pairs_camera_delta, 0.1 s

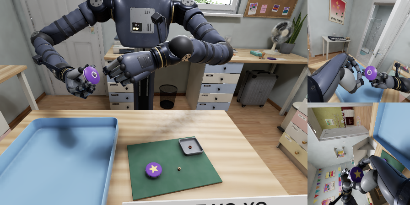R -195 -81 495, 85 -26 -46, 6 91 -41, 48, tips 15 18 124, 22 82 128, 7 80 125, -10 43 56, -22 42 51. L -132 -83 465, -83 30 47, 40 -28 87, 0, tips 18 -33 107, 19 -53 107, 7 -45 63, -10 -43 56, -22 -42 51. Base. Camera 504, 4 -85 -52

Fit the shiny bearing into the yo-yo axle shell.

R: position x=+0 y=+0 z=+0 grip=-15 thumb thumb_x=+1 thumb_y=+33 thumb_z=-10 index index_x=-1 index_y=-3 index_z=+0 middle middle_x=-1 middle_y=-26 middle_z=-10 ring ring_x=+0 ring_y=+0 ring_z=+0 little little_x=+0 little_y=+0 little_z=+0 | L: position x=-23 y=-7 z=+4 rotation rx=+0.4 ry=-1.0 rz=+2.0 grip=-1 thumb thumb_x=+0 thumb_y=-6 thumb_z=-5 index index_x=+1 index_y=+4 index_z=-2 middle middle_x=+0 middle_y=+0 middle_z=+1 ring ring_x=+0 ring_y=+1 ring_z=+0 little little_x=+0 little_y=+0 little_z=+0 | base forward=+0 left=+0 turn_left=+0.0
